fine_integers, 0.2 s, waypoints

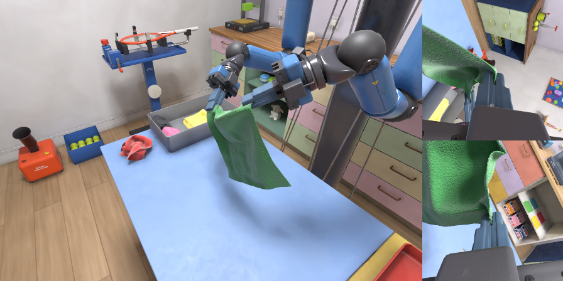R 524 -96 264, 77 46 -45, 60 -28 75, 2. L 534 67 359, 67 -57 -48, 37 -31 88, 2. Base. Camera 850 402 607, -42 -66 -62, -83 56 -3
52406,-9625,26439,18018,17204,15001,188,53443,6657,35865,19197,8894,5239,187,0,0,0

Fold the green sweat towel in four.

51151,-10805,27690,17468,17193,13485,0,52130,7182,34892,18277,8239,3194,0,4,35,4
